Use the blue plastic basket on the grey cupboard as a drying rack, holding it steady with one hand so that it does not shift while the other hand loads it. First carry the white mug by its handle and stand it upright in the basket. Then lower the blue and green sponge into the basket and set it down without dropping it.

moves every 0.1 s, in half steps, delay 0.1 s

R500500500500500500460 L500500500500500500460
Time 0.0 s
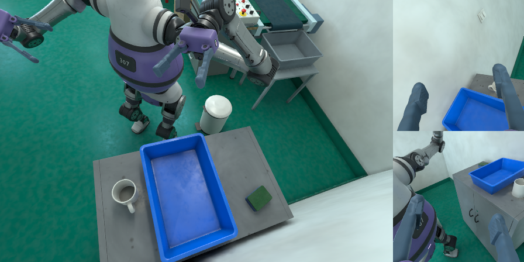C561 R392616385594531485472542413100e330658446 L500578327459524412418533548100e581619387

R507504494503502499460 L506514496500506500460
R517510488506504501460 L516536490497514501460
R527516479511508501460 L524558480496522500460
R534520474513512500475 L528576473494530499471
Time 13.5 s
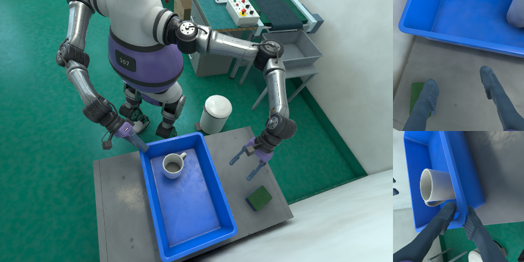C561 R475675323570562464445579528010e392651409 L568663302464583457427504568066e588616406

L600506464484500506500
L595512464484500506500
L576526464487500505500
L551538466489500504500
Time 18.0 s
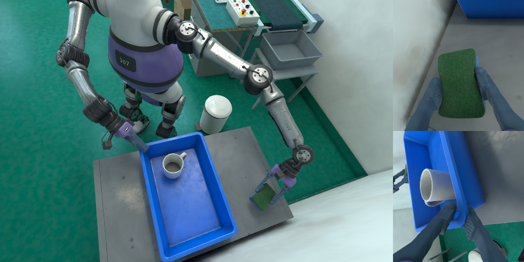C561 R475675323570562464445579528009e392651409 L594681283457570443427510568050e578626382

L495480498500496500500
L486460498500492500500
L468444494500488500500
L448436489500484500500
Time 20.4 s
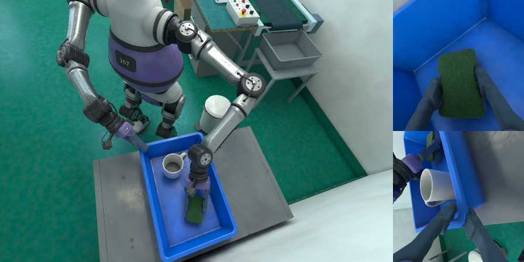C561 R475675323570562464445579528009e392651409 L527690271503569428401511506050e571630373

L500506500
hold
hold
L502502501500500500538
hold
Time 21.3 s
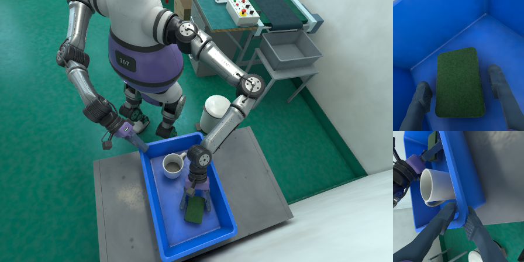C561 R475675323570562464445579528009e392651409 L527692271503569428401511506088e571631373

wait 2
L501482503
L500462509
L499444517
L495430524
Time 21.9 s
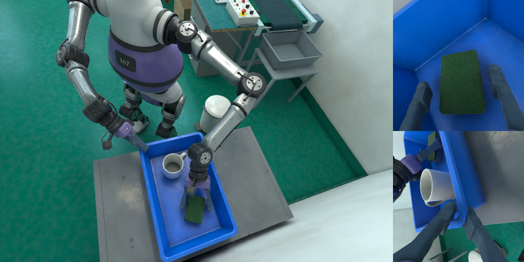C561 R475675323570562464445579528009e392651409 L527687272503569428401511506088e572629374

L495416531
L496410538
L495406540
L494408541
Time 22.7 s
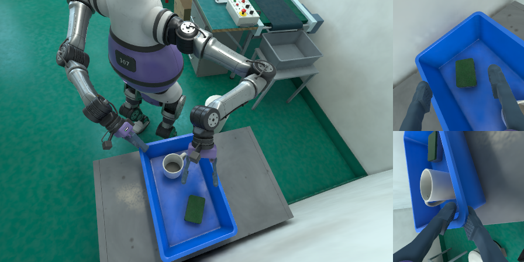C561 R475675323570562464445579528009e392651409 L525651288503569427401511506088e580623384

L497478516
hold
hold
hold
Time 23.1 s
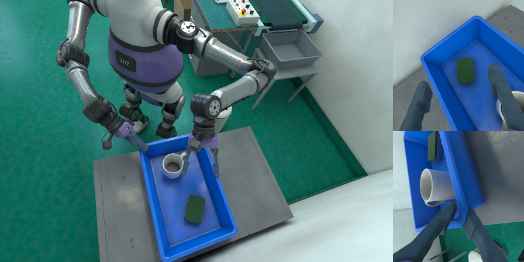C561 R475675323570562464445579528009e392651409 L525645292503569428401511506088e580622386

L500500500
R500504500500500500537
hold
hold
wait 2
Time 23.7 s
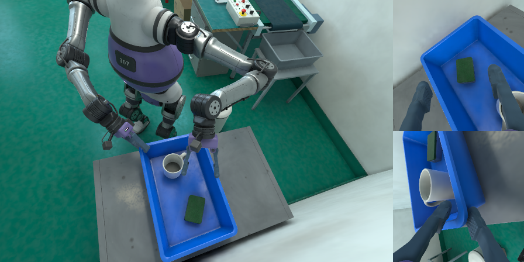C561 R475675323570562464445579529036e392652409 L525645292503569428401511506088e580622386

hold
hold
hold
R486488507
R471474515
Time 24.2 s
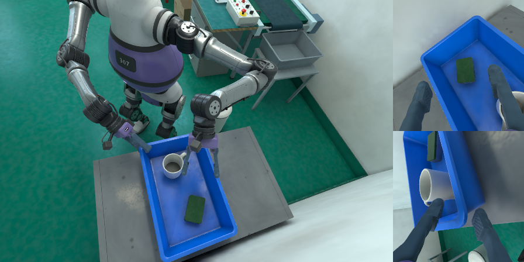C561 R475675323570562464445579528047e392652409 L525645292503569428401511506088e580622386

R458460520
R452448522
R450438523
R449432525500498500500
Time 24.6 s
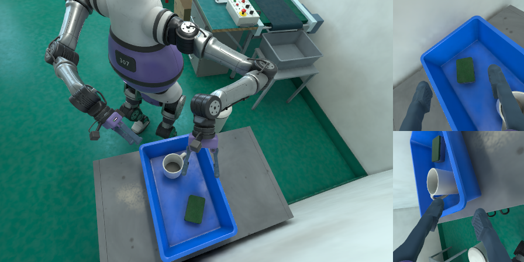C561 R465665328570562464445579528047e382651410 L525645292503569428401511506088e580622386

R454434523
R460440521
R468450516
R474462513
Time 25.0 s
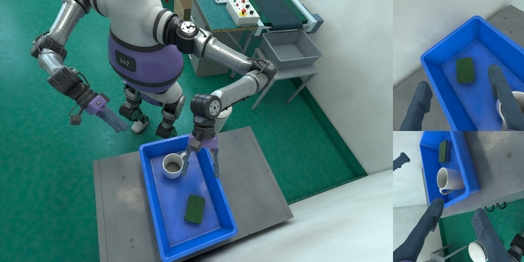C561 R455651333570561464445579528047e371647411 L525645292503569428401511506088e580622386

R486480507
hold
hold
R502500501
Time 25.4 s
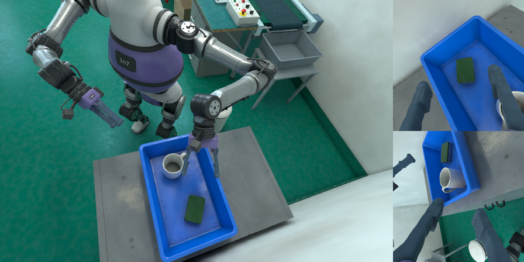C561 R453647334570562464445579528047e368645411 L525645292503569428401511506088e580622386

hold
R500500500
hold
hold
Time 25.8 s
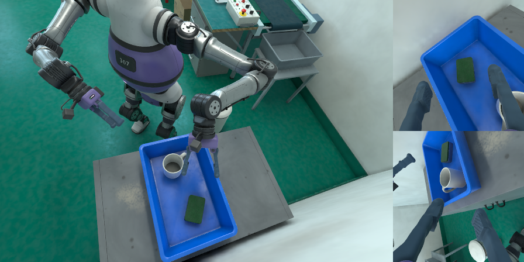C561 R453647334570562464445579528047e368645411 L525645292503569428401511506088e580622386

hold
hold
hold
hold
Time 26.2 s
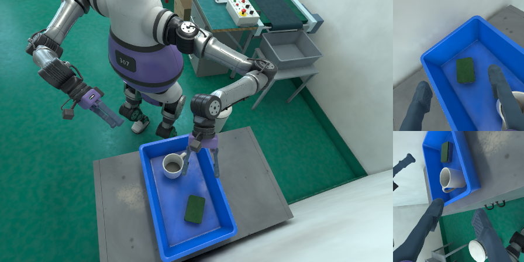C561 R453647334570562464445579528047e368645411 L525645292503569428401511506088e580622386

done
